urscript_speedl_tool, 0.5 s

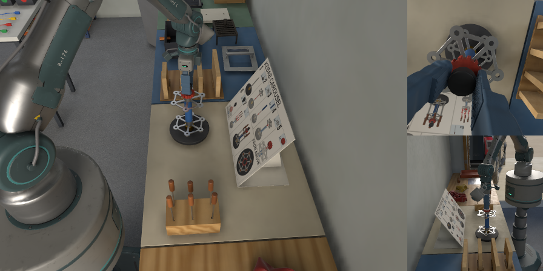R -53 706 862, -2 100 -1, 12 1 99, 32. Base. Camera 944, 0 75 66, 100 -1 0

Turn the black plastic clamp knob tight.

speedl(in_tool([-0.010, -0.002, 0.000, -0.01, 0.02, 0.74]), a=5)
rq_move(192)
set_base([0.000, 0.000, 0.000])
